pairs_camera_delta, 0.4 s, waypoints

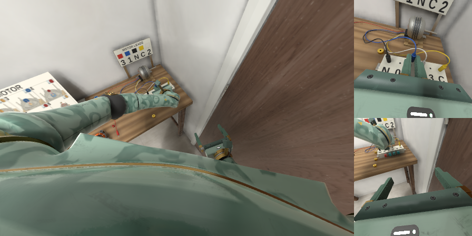R 151 66 573, -24 -66 71, 94 -35 0, 110. L -133 -197 762, -50 -49 71, 83 -49 25, 10. Base. Camera 674, 0 -44 -90

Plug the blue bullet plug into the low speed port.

R: position x=+0 y=+0 z=+0 | L: position x=+1 y=+4 z=+6 rotation rx=-0.1 ry=+0.0 rz=-0.1 grip=-10 | base forward=+0 left=+0 turn_left=+0.0
